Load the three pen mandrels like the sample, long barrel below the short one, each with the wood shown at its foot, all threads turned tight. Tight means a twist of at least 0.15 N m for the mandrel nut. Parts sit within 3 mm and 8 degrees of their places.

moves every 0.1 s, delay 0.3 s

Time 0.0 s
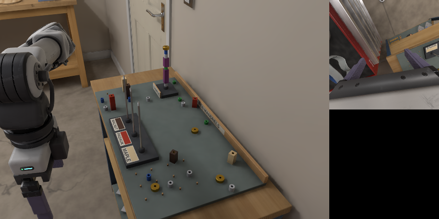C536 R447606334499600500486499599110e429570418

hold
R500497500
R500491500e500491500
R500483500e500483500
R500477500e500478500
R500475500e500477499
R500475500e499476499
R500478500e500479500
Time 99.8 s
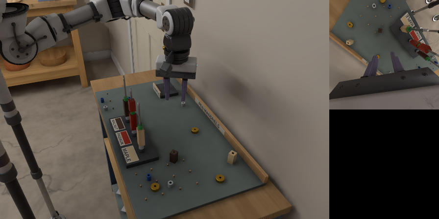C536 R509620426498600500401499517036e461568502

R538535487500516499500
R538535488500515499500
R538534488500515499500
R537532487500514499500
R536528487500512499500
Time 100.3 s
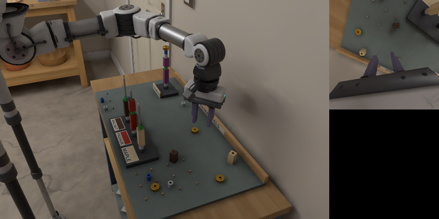C536 R531639418499600500413499549036e472581482

R532522489500508499500
R527516491500505499500
R519510495
R509505498
hold
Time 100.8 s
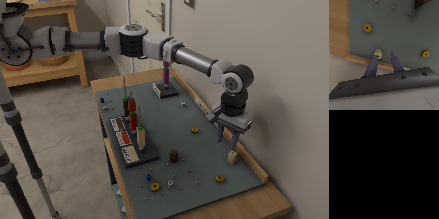C536 R549653411498600500425499566036e476588459

R500500500
hold
R500504500501499500500
R500512500501497500500
R500518499500497500500
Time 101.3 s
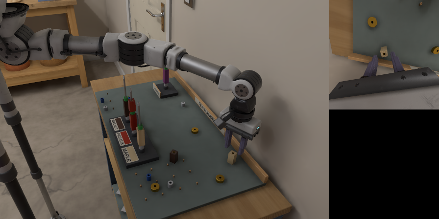C536 R553655410499600500426499567036e476589456

R500519500
R499515500
R500507500
hold
R500500500
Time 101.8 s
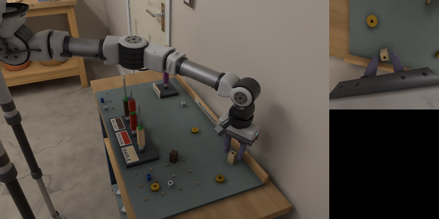C536 R553662410499600500423499564036e475593454

hold
hold
R500500500500500500464
hold
hold
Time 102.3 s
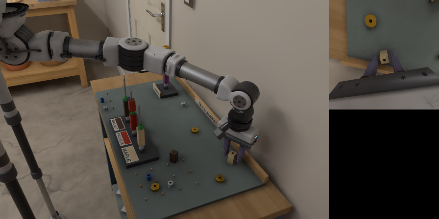C536 R553663410499600500423499564036e475593454

hold
hold
hold
R500496500
R500490500
R496481501
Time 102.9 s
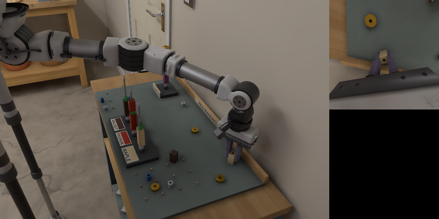C536 R553663410499600500423499564019e475593454

R488473502
R478467503500502500500
R470464503500506500500
R464463504500508501500
R461462504500509501500
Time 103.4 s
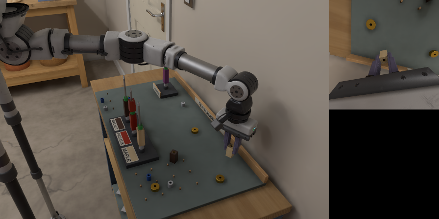C536 R549654411500600501424499565019e476589460

R460463505500510501500
R459465505500510501500e490485530
R458466504500510501500
R458467504500511501500
R457467505500511501500
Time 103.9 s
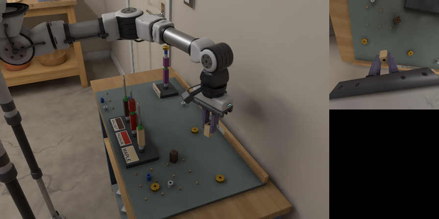C536 R528633414500600501436500577019e471576484

R455469505500511501500
R454471505500510501500
R454473505500510501500
R454476504500509501500
R455481504500508501500
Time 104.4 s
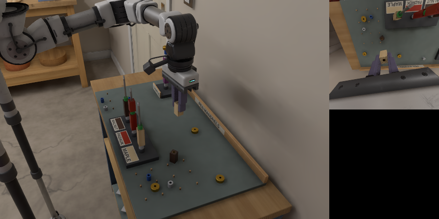C536 R507617416500600501451500587019e466569494

R460488504500506501500
R467494504500504501500
R478498502
R490500501
hold
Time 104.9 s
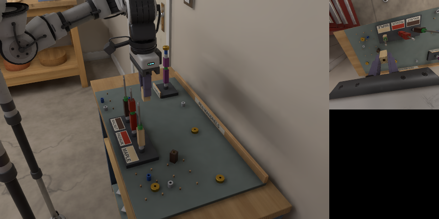C536 R484607419500600501463499593019e459564504

hold
R501504499
R501508499
R501510499
R500511500
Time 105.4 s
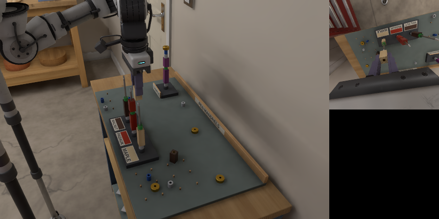C536 R480607420499600501464499593019e458563505

R500515500
R500519500
R500525500
R500529500
R500531500
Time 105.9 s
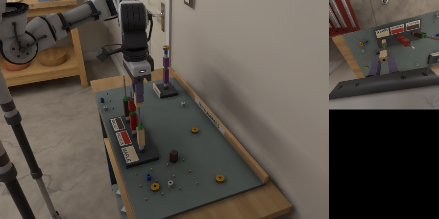C536 R480615419499600501464499593019e458567506

R500530500
R500522500
R500514500
R500506500
hold
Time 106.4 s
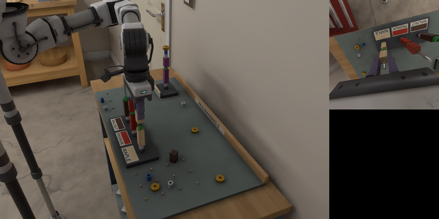C536 R480630419499600501464499593019e459574507

hold
R500500500500500500517
hold
hold
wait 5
R500498500
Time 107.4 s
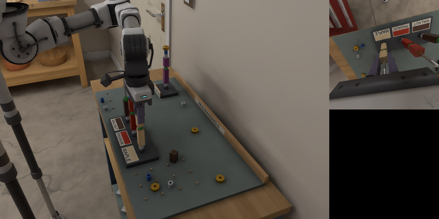C536 R480632419499600501464499593024e459575507

R500488500
R501477500499499501500
R502465500498495503500
R504457499498492506500
R513457496497489508500
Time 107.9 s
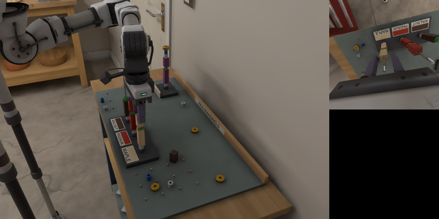C536 R480628419499600500464499593036e459574507

R522466492495487508500
R528497491494485509500
R530527491494485509500
R528545492493485509500
R524550493493485508500
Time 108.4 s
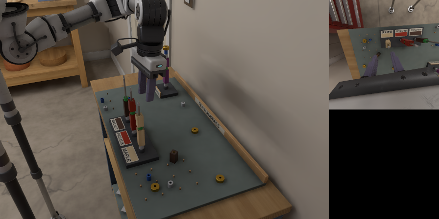C536 R487609417488599493447500585036e460567504

R521551493492485507500
R519551493492486506500
R516549495493487506500
R514546496494489505500
R510538497496493502500
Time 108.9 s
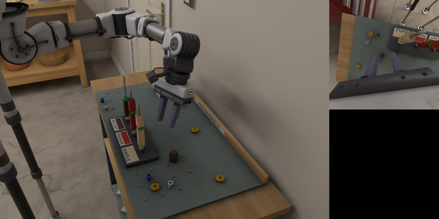C536 R501636412476593473424499565036e463587502

R506528498498496501500
R502515500499498500500
hold
R500500500
hold
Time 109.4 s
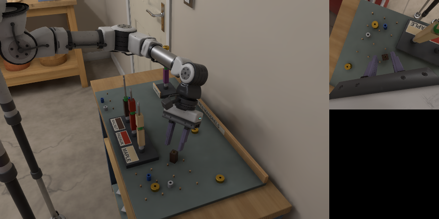C536 R505653411474590464417498556036e462598501

R500501500
R500508500500499500500
R500515500
R500520500
R500521500
R500513500
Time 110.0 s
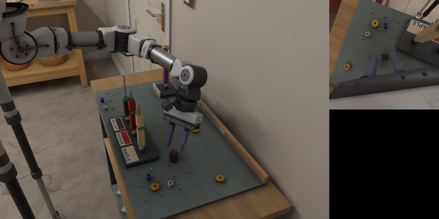C536 R505656411475590464416499555036e462601501

hold
R500500500
hold
R500500500500500500464
hold
hold
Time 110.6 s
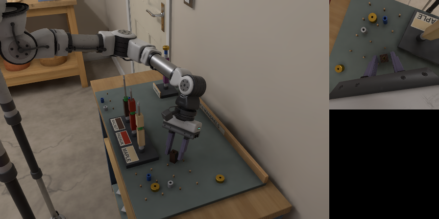C536 R505663411475590464416499555036e461603501

hold
hold
hold
R500499500
R500494500
R499486501
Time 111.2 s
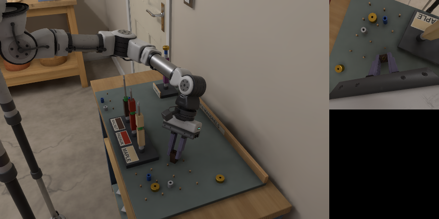C536 R505663411475590464416499555019e461603501

R495476506
R490468511500502500500
R484461518500507501500
R479458523500511501500
R476457527500512500500
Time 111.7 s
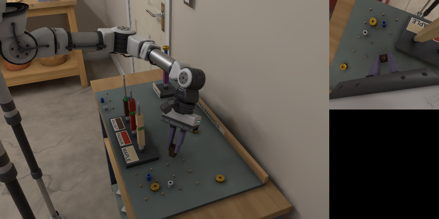C536 R504653413475590464417499556019e460599504

R474458529500513500500
R474460530500515501500
R473461530500515501500
R472462531500515501500
R471463533500516501500e481478518
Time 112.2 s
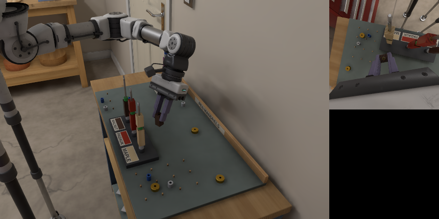C536 R493633426469590469429500571019e455590513

R470466534500515501500e475461520
R469469535500514501500e470455520
R468474535500513501500e465459520
R470481534500511500500e464466517
R475489529500507500500e466472514
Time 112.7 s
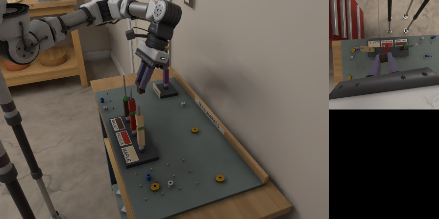C536 R476612445461590480453500589019e441572526

R480495522500504501500e473484511
R489499512
R497500504
hold
hold
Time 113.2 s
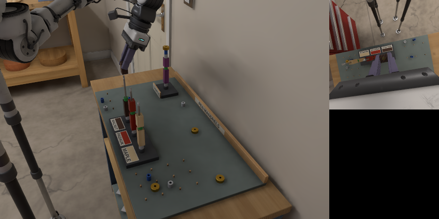C536 R464606459458589484464500593019e426561533

R499504500
R499508499
R500510499
R500511500
R500515500
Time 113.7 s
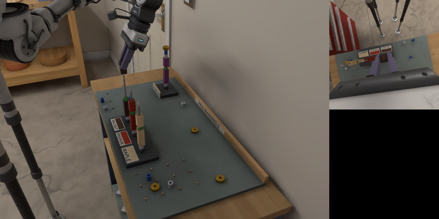C536 R464607459458589484464500593019e426562533

R500519500
R500525500
R500530500500500499500
R500531500
R500530500e502512501
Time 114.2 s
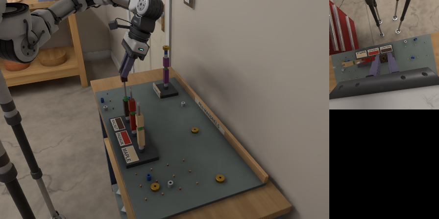C536 R464616459458589484464500593019e427565534

R500523500
R500513500
R500506500
hold
hold
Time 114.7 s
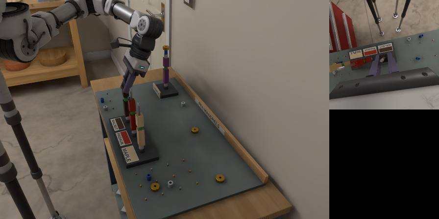C536 R464630459458590484464500593019e428573535

R500500500500500500513
hold
hold
hold
R502500501
R510498505
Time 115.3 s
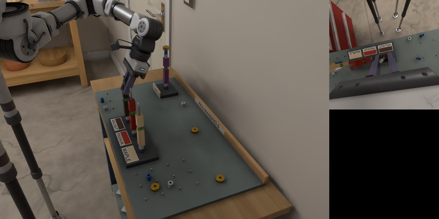C536 R464631458458590484464500593032e428574535

R520497509501500499500
R531504515502500496500
R538514520503500493500
R542523524504500490500
R543528525505500489500
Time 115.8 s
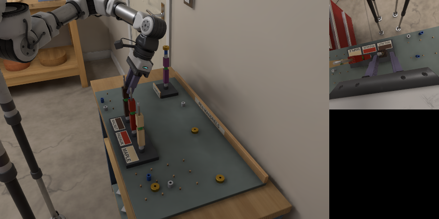C536 R468630460459590485464500593032e429573534

R542531526505500488500
R541533526505500487500
R542533526505500487500
R542531526505501487500
R541528525505501488500
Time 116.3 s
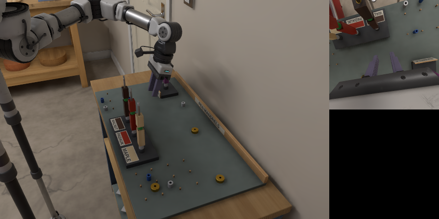C536 R492644474477597492464500593032e433579532

R539523523504500490500
R532517519503500493500
R525511515502500495500
R514505509
hold
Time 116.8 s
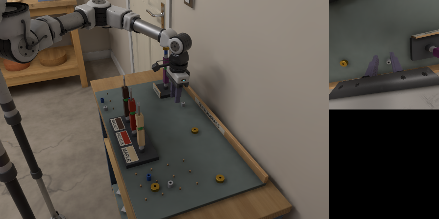C536 R512658485495600499465500594032e437584530

hold
hold
R501508500
R501515499
R500517499
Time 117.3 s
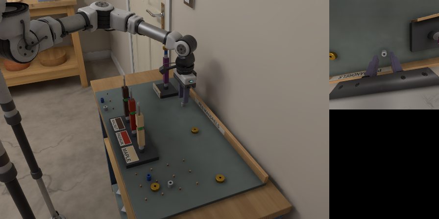C536 R518661489499600500465500594032e439586528

R500513500
R500507500
R500502500
hold
hold
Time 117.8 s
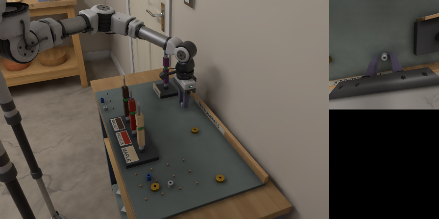C536 R518667489499600500465499594032e440589528

R500500500499500500468
hold
hold
hold
hold
hold
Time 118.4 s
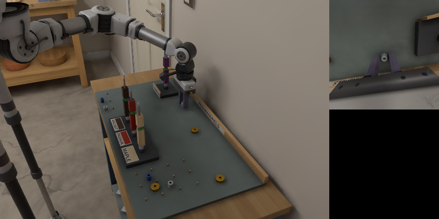C536 R518667489499600499465500594015e439589528

R500496500
R500490500
R498482497
R494476490
R490470481
R486467473
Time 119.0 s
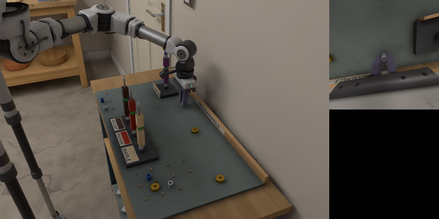C536 R518665489499600499465500594015e439588528

R483466469
R482466467
R482467465
R482468465
R481469465
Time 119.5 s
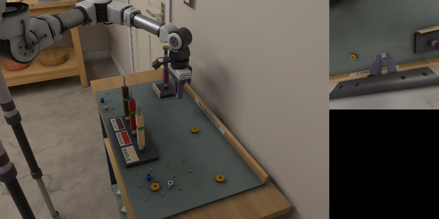C536 R510646475499600500464500593015e438577528

R480470464
R480471463
R481472463
R480473462
R479474461
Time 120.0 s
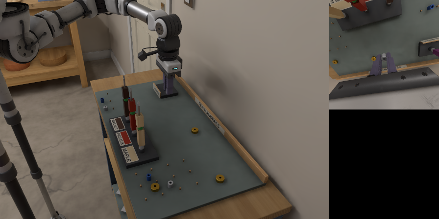C536 R501631458499600500465500593015e440569526

R479476461
R479477460
R479481461
R480485463
R483491468
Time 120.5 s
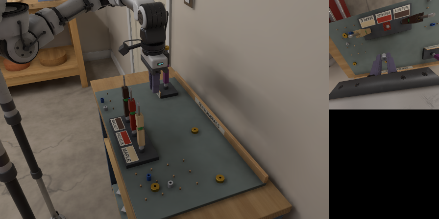C536 R490617438499600500464500593015e446560518

R486496473
R491499482
R496500492
hold
hold
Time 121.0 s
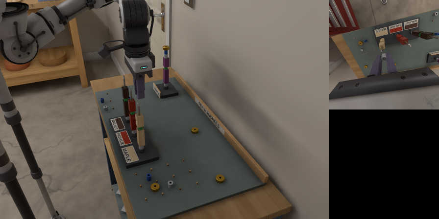C536 R480611420499600500465500594015e454554506

hold
R500504500
R500508500
R500511500
R500511500
R500512500
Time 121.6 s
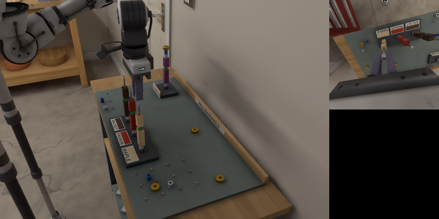C536 R480612420499600500464500593015e454554506

R501514500
R500518500
R500520500
R500517500
R500512500
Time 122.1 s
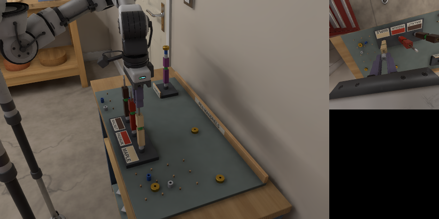C536 R480618420499600500464500593015e455557506

R500506500
hold
hold
R500500500500499500517
hold
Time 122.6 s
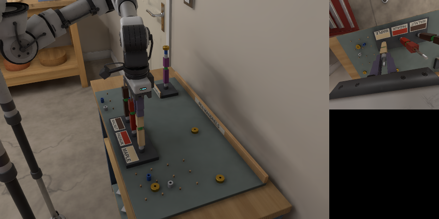C536 R480626420499600500465500594015e456560506

hold
hold
hold
hold
R500494500
R501484500
